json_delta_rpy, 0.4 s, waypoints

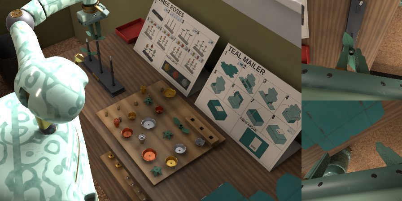R 521 -355 226, 0 0 -100, 0 -100 0, 110. L 297 671 237, 4 -5 -100, -95 -32 -2, 17. Base. Camera 161 -558 1127, 20 65 -73, 95 -30 -1

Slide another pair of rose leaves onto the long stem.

{"right": {"position": {"x": 0.1, "y": -0.1, "z": -0.2}}, "left": {"position": {"x": 0.0, "y": 0.0, "z": -12.0}, "rotation": {"roll": 0.1, "pitch": 0.0, "yaw": 0.0}, "grip": 0.01}, "base": {"forward": 0.2, "left": -0.6, "turn_left": 0.0}}
